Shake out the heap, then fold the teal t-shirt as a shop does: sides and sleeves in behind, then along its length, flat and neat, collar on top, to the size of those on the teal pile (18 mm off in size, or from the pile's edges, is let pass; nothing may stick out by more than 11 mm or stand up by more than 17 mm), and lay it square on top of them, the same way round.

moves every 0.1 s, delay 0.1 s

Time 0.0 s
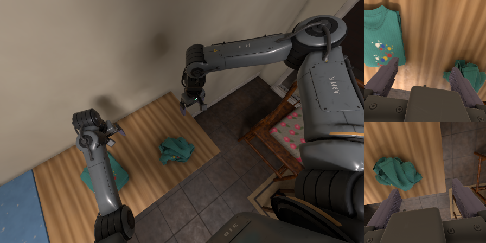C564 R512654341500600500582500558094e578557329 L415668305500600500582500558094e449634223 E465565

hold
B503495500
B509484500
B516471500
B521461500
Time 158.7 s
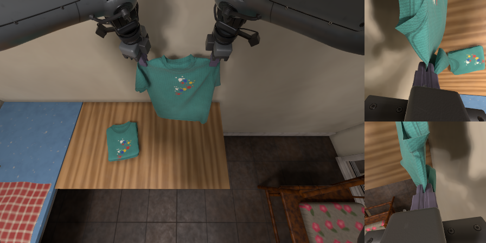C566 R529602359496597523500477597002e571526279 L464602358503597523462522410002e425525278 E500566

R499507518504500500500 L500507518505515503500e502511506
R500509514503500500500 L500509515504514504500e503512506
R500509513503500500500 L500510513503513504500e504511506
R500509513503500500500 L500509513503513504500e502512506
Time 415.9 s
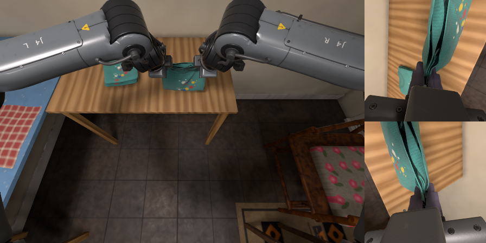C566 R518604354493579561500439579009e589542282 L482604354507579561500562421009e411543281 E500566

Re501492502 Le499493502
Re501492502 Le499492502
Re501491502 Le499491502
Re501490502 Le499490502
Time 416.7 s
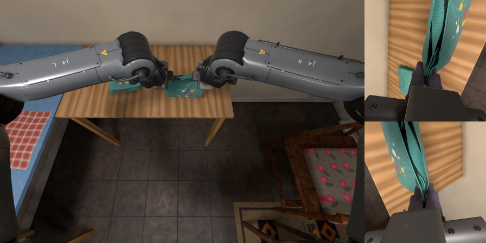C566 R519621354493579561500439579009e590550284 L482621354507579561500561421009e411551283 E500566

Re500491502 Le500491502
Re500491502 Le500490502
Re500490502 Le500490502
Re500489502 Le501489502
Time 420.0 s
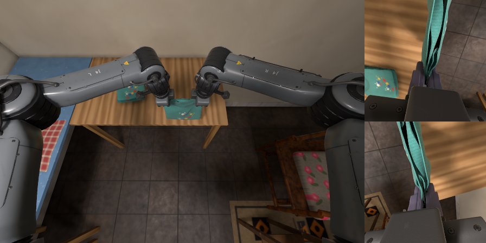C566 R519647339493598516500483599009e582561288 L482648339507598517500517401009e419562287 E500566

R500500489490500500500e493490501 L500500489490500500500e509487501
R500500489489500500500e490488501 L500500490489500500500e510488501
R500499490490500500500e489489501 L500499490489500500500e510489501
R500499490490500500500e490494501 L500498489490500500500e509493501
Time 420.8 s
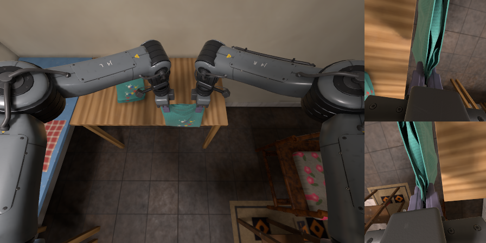C566 R519647330493599486500514599009e573554289 L482647329507599486500486401009e429554288 E500566

R500499493494500500500e493497500 L500499494494500500500e509497501
Le503498500
hold
hold
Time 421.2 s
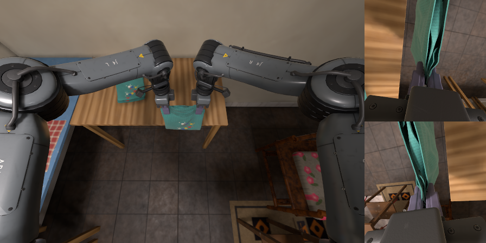C566 R519647328493598481500519598009e571554289 L482647328507598481500481402009e431553288 E500566

hold
hold
hold
hold
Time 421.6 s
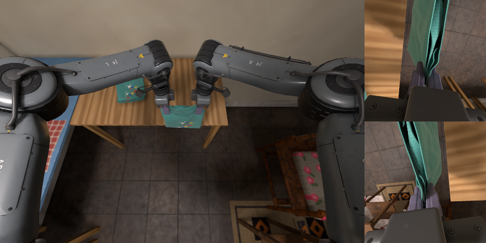C566 R519647328493598481500519598009e571554289 L482647328507598481500481402009e431553288 E500566

hold
hold
hold
hold
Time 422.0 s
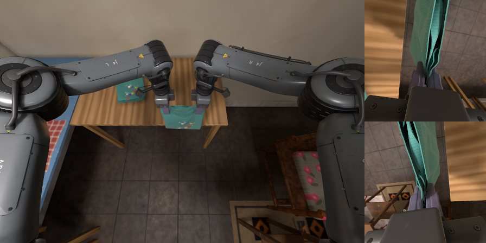C566 R519647328493598481500519598009e571554289 L482647328507598481500481402009e431553288 E500566

hold
hold
B503502501
B509507506
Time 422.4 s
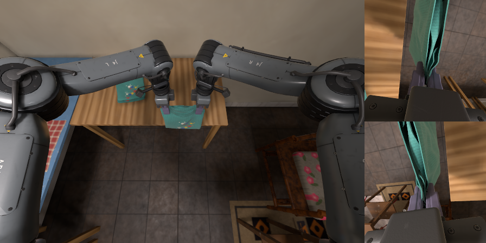C566 R519647328493598481500519598009e571554289 L482647328507598481500481402009e431553288 E500566

B518514512
B527522517
B535528522
B540533526
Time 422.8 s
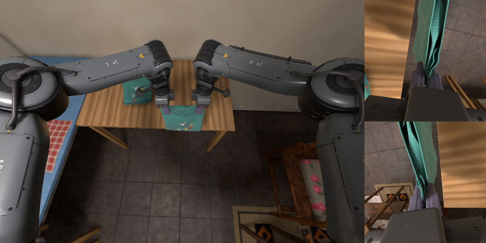C566 R519647328493598481500519598009e571554289 L482647328507598481500481402009e431553288 E500566

B545537529
B547540531
B548541532
B547539531
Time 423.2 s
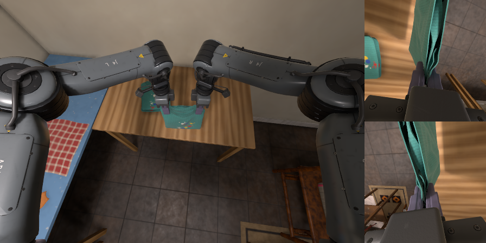C566 R519647328493598481500519598009e571554289 L482647328507598481500481402009e431553288 E500566

B545537529
B540533526
B533528523
B526522518
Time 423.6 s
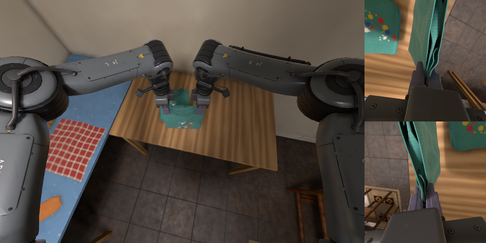C566 R518647328493598481500519598009e571554289 L482647328507598481500481402009e431553288 E500566

B518515512
B509507506
hold
hold
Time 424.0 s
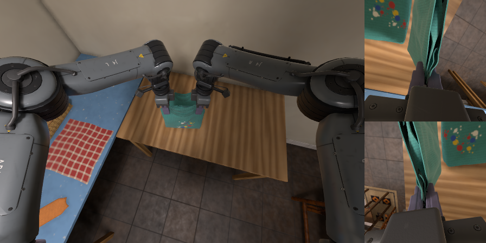C566 R519647328493598481500519598009e571554289 L482647328507598481500481402009e431553288 E500566

hold
hold
hold
hold
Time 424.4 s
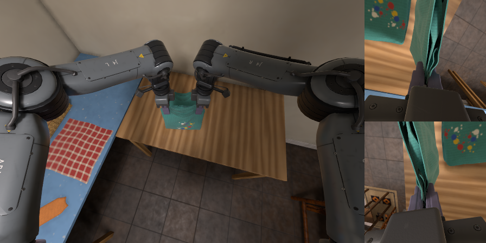C566 R519647328493598481500519598009e571554289 L482647328507598481500481402009e431553288 E500566

L500500500
hold
hold
hold
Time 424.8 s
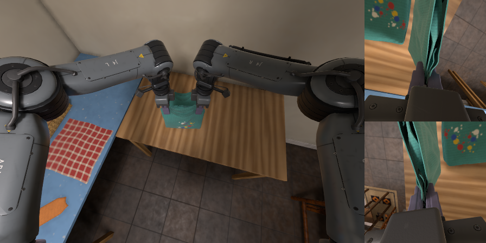C566 R519647328493598481500519598009e571554289 L482647328507598481500481402009e431553288 E500566

hold
hold
hold
hold
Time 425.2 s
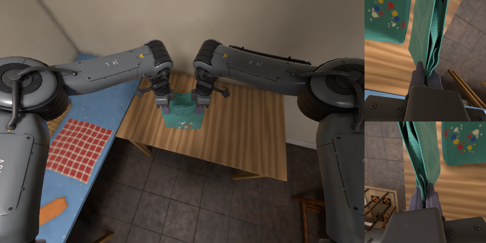C566 R519647328493598481500519598009e571554289 L482647328507598481500481402009e431553288 E500566

hold
hold
hold
hold
hold
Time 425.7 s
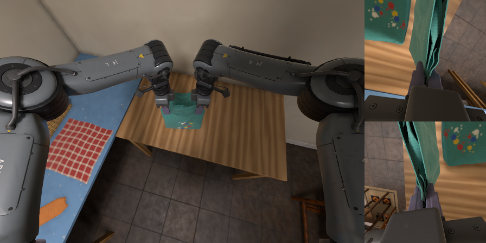C566 R519647328493598481500519598009e571554289 L482647328507598481500481402009e431553288 E500566

hold
hold
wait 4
B506500500
B516500500
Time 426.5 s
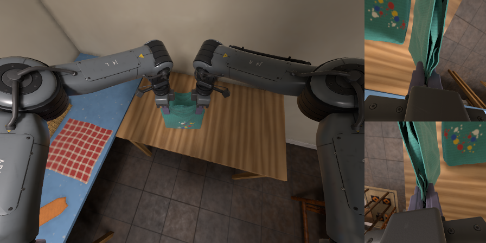C566 R519647328493598481500519598009e571554289 L482647327507598481500481402009e431553288 E500566

B522500500
B518500500
hold
hold
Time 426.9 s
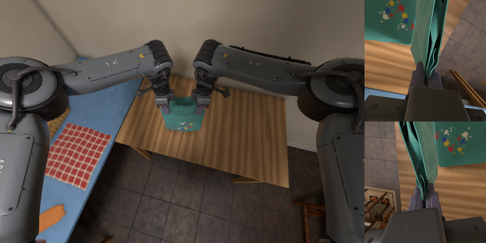C566 R519647328493598481500519598009e571554288 L482647328507598481500481402009e431553288 E500566

hold
hold
hold
hold
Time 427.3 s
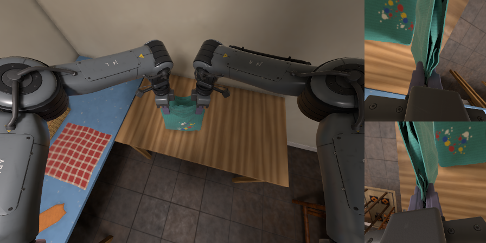C566 R519647328493598481500519598009e571554289 L482647328507598481500481402009e431553288 E500566

hold
hold
hold
R500500499 L500500498 B501500500
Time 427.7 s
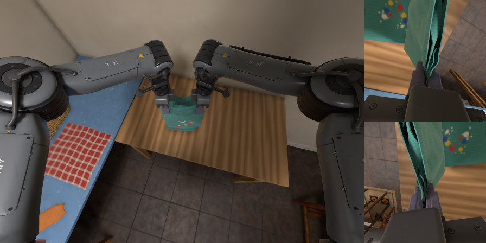C566 R519647328493598481500519598009e571554289 L482647328507598481500481402009e431553288 E500566

R500500497 L500500497 B502500500
R500500497 L500500497 B503500500
R500500496 L500500497 B504500500
R500500495 L500500496 B505500500
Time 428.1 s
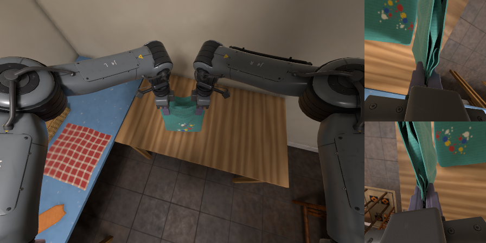C566 R519647327493598481500519598009e572554289 L482647326507598481500481402009e430553288 E500566

R500499495 L500500494 B506500500
R500500494 L500500493 B506500500
R500500493 L500499493 B507500500
R500500491 L500499492 B508500500
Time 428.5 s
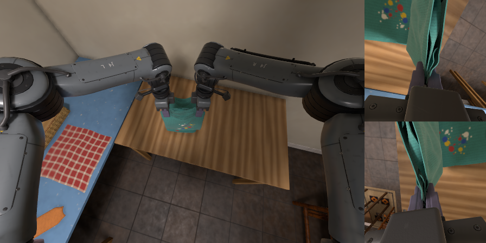C566 R519647324493598481500519598009e574553288 L482647323507598481500481402009e427553288 E500566

R500499491 L500500492 B509500500
R500500490 L500500490 B509500500
R500500490 L500500490 B510500500
R500500489 L500500489 B511500500
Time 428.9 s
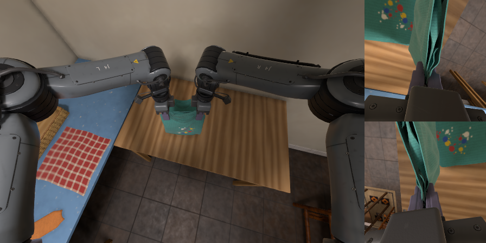C566 R519647319493598481500519598009e577553288 L482647319507598481500481402009e424553287 E500566

R501500489 L500500489 B512500500
R500500488 L500500488 B512500500
R500500487 L500500487 B512500500
R500500486 L500500486 B513500500
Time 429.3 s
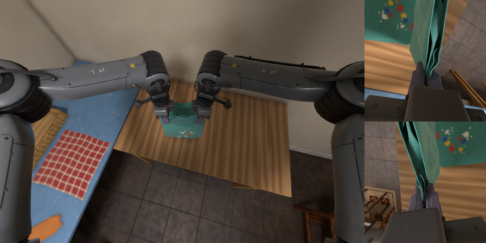C566 R519647314493598481500519598009e581554287 L482647314507598481500481402009e421553287 E500566

R500500486 L500500486 B514500500
R500499487 L500500486 B515500501
R500499486 L500500485 B515500501
R500500485 L500500485 B515500500
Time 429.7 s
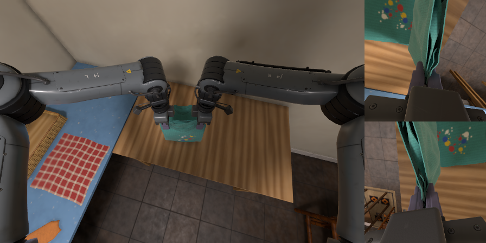C566 R519647308493598481500519598009e584554286 L482647307507598481500481402009e417554286 E500566

R500500484 L500500485 B515500500
R500500484e506497498 L500499484e495498498 B516500500
R500500484 L500499484e494497498 B516500500
R500500484 L500500484e494499498 B516500500
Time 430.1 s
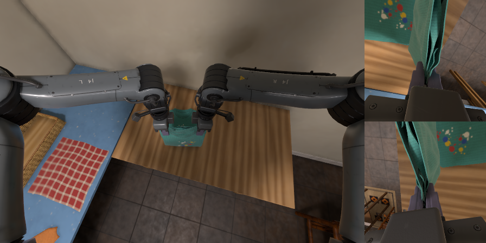C566 R519647301493598481500519598009e587554285 L482647301507598482500481402009e414553285 E500566

R500500483 L500501483 B517500500
R500500483 L500500483 B517500500
R500499484 L500499484 B517500500
R500500482 L500500483 B517500500
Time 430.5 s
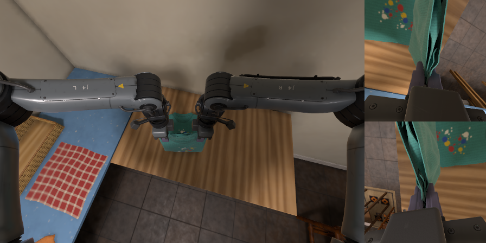C566 R519647293493598481500519598009e590554284 L482647293507598481500481402009e412554284 E500566

R500500483 L500500483 B517500500
R500500484 L500500484 B516500500
R500500483 L500500483 B516500500
R500500483 L500500483 B517500500
